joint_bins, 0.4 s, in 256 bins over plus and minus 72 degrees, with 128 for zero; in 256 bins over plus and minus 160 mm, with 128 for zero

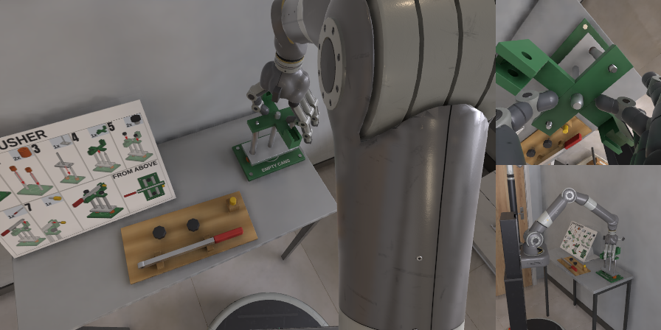R joints -13 38 -12 90 -10 63 97, 656 32 193, -2 -3 -100, -44 -90 3, 48, tips 0 -39 163, 30 94 176, 0 33 162, -30 95 176. Torso joints 787. Base. Camera 169 170 804, 49 -8 -87, -4 -100 7

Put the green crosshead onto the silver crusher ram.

128 129 128 128 128 127 128 90 128 114 136 128 128 128 128 149 142 128 128 128 128 128 128 128
